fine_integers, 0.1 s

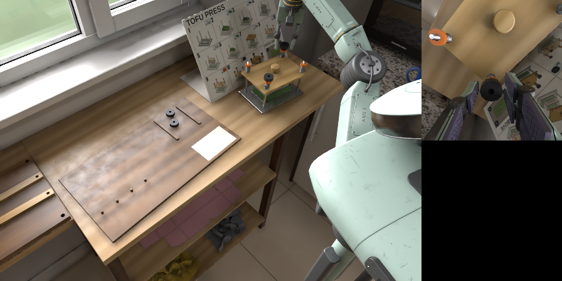R 812 -192 162, 0 0 -100, 60 80 0, 38. Base. Camera -40 484 864, 59 -27 -76, -41 -91 1
81211,-19215,16239,9980,29762,34,3849,0,0,0

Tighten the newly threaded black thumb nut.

81207,-19267,16230,9725,29856,16,3849,-3,15,1
